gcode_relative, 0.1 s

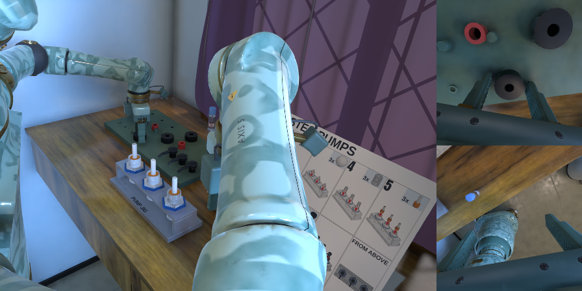R 441 -233 283, 0 0 -100, 0 -100 0, 110. L 474 497 34, 0 0 -100, -5 -100 0, 54. Base. Camera 259 -546 614, 37 78 -50, 92 -39 8

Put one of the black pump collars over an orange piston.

T2 G91 G1 X0.3 Y0.0 Z-0.4 A-0.1 B0.1 C0.0 S14.5
